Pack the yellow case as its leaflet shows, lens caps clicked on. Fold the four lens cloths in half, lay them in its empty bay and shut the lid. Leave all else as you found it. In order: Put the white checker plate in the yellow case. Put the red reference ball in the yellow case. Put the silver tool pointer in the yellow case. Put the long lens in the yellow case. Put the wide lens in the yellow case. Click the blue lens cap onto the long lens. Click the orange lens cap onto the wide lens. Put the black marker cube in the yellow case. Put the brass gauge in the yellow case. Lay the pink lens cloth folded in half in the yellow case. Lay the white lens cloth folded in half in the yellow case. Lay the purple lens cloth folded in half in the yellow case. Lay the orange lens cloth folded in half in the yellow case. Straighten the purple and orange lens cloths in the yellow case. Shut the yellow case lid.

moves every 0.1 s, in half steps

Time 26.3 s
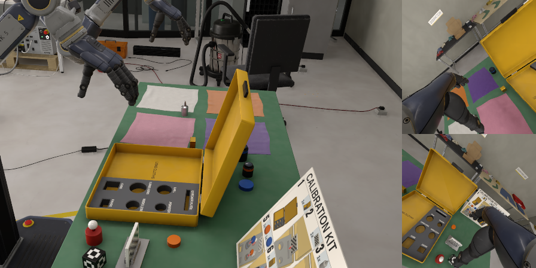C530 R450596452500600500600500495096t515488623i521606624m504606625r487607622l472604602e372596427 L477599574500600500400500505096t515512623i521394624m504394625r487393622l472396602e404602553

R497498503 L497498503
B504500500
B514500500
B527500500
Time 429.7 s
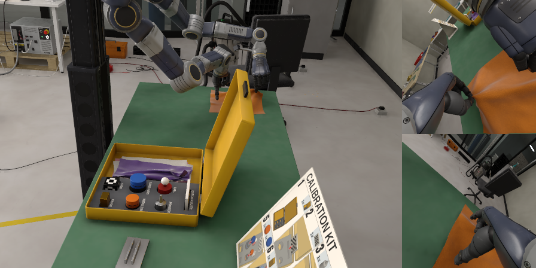C530 R527683661507600500506499600066t515492624i515602625m506544574r490540566l479539559e491628565 L570676658511599499506501600000t514455622i517446624m507455563r490457556l478458551e495620696

R503500500t500499500 L499494499
hold
hold
hold
R497502500
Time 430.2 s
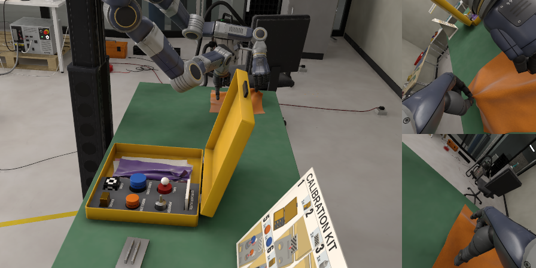C530 R528683661507600500506499600067t515491624i515602625m506544574r490540566l479539559e491628565 L571675658511599499506501600000t514455622i517446624m507455563r490457556l478458551e495620696

R497506503
R497510506503500500500
R497514506
R497518503
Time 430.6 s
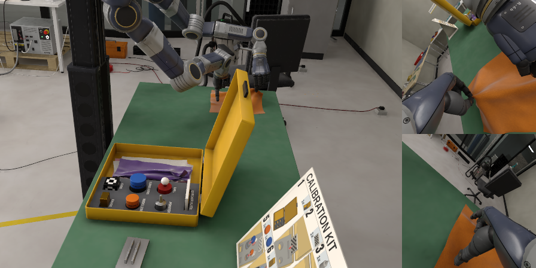C530 R527686662507600501506498600067t515491624i515602625m506544574r490540566l479539559e491628567 L571675658511599499506501600000t514455622i517446624m507455563r490457556l478458551e495620696

R499518501
R499514499
R497512497
R496510499
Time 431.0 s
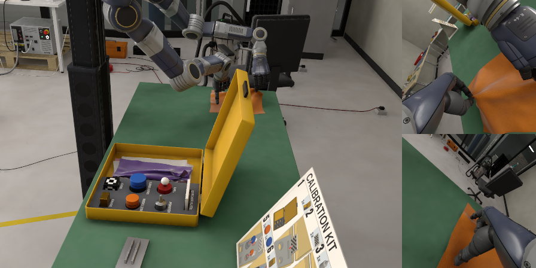C530 R528689663507600501506498600067t515491624i515602625m506544574r490540566l479539559e490628568 L571675658511599499506501600000t514455622i517446624m507455563r490457556l478458551e495620696

R497508500
R499506499
hold
hold
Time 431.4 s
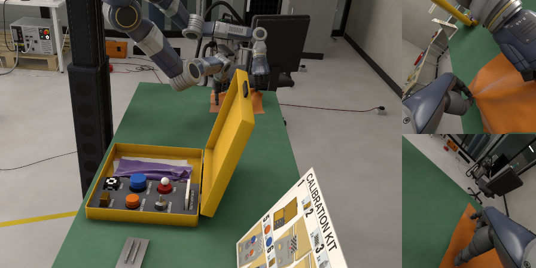C530 R527690663507600501506498600068t515490624i515602625m506544574r490540566l479539559e490628568 L570675658511599499506501600000t514455622i517446624m507455563r490457556l478458551e495620696

R498504496497500500500
Rt499502501i500497501
R497502497497500500500t499503501i500498501
hold
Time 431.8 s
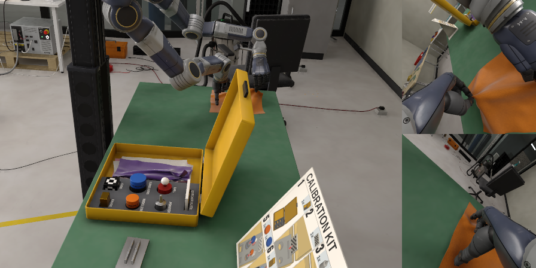C530 R527691663507600500506500600067t515491624i515602625m506544574r490540566l479539559e490627569 L571675658511599499506501600000t514455622i517446624m507455563r490457556l478458551e495620696

Rt500505501i500495501
R498502496t501511503i501488503m500500498r500501498l500500498
Rt501522503i501477503m500500497r500500497
Rt501533502i502467501m500500497r500500497l501500497
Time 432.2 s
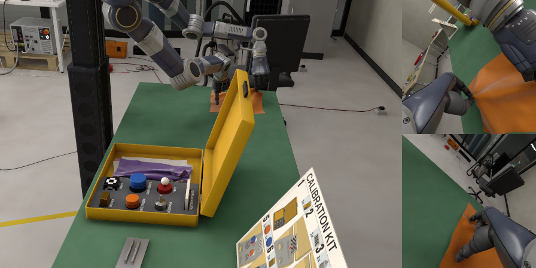C530 R528690663507600500506500600054t515499626i515592627m506544572r490540564l478539558e490627569 L571675658511599499506501600000t514455622i517446624m507455563r490457556l478458551e495620696

Rt501530501i502471500m500500497r500500497
Rt501524499i502477498m500500497r500500497l501501498
Rt502528491i503472488m500500497r500500497l501501498
R497508497t502523491i502483492l500500498
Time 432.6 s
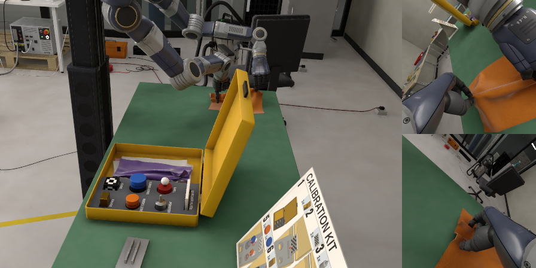C530 R528690663507600499506500600020t514519628i517564627m506544569r490540561l479540555e490627569 L570675657511599499506501600000t514455622i517446624m507455563r490457556l478458551e495619696

R497506500t502513495i500502498m500500501r499500500l501500500
Rt500480502i497528506m500500502r500500502l500500502
Rt500466503i497539505m500501504r500501505l500500502
Rt500465502i498535502m500501504l500500503
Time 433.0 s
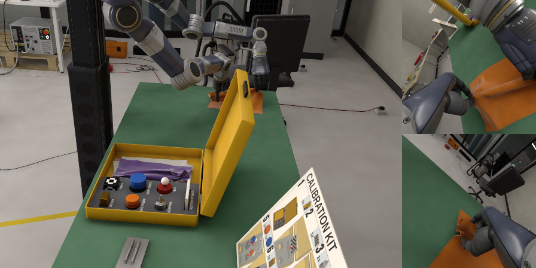C530 R528690663507600499506501600024t515519625i516572626m506544570r490540562l479540556e490627569 L571675658511599499506501600000t514455622i517446624m507455563r490457556l478458551e495620696

Rt500473498i499530498m500500504r500501503l500500503
Rt500491499i500521497r500500502l500500502
Rt500500499i501513497
Rt500506501i500495501l500499501
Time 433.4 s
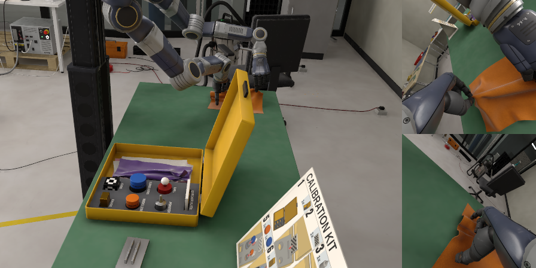C530 R527691663507600499506501600063t515496624i515603624m506544574r490541566l479540559e490627569 L571675658511599499506501600000t514455622i517446624m507455563r490457556l478458551e495620696

Rt500512502i500483503m500500498r500500498l500500499
Rt501518502i501476503m500500497r500500497l500500497
Rt501525500i502473500m500500497l501500497
Rt501524498i502474498m500500497r500500497l501501498
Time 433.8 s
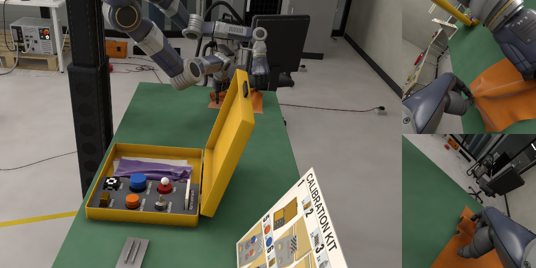C530 R527690663507600499506500600043t515508626i515587626m506544572r490541563l478540557e490627569 L570675658511599499506501600000t514455622i517446624m507455563r490457556l478458551e495620696

Rt501525495i502474495m500500497r500500497l501501498
Rt502522494i502479494m500500497l500501498
Rt501515496i500490497r500500498
Rt500497501i499505502m500500501r499500500l501500500
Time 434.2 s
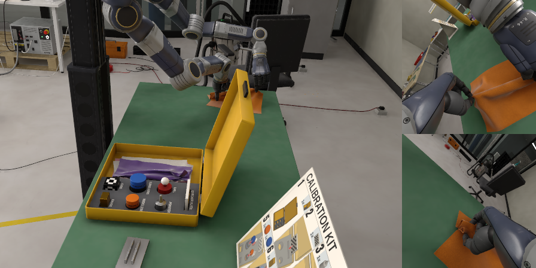C530 R527691663507600499506501600000t517537620i517555621m506544568r491541560l479541554e490627569 L571675658511599499506501600000t514455622i517446624m507455563r490457556l478458551e495620696

Rt499479504i498521505m500500502r500500502l500500502
Rt499471504i498529504m500501504r500498503l500499505
Rt499474502i499527502r500498503
Rt499480500i499524500m500500504r500500502l500499503
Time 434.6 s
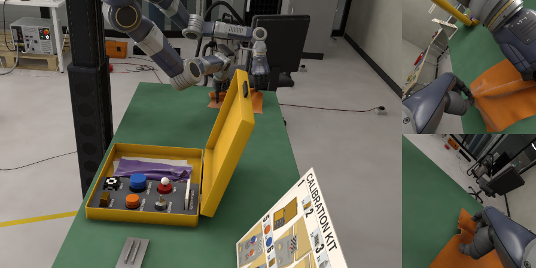C530 R527690663507600499506500600036t515511625i515579626m507545571r490539563l479540558e490627569 L570675658511599499506501600000t514455622i517446624m507455563r490457556l478458551e495620696

Rt500493499i500518498r500500502
Rt500500499i500512498r500501501
Rt500504500i500503499r500501502
Rt500512500i500487501m500500499r500501500l500500499
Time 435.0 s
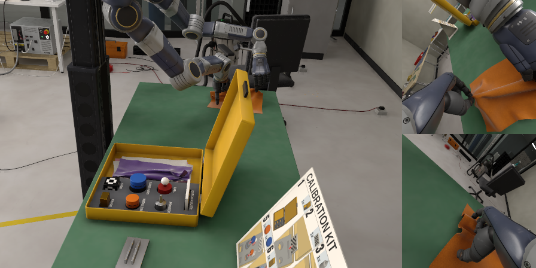C530 R528691663507600499506501600052t515503624i515596624m507544574r490540565l478539559e490627569 L571675658511599499506501600000t514455622i517446624m507455563r490457556l478458551e495620696

Rt501523500i501475501m500500497r500501498l501500497
Rt502534496i502465497r500500497
Rt502525496m500500497r500500497l501501497
Rm500500497r500500497
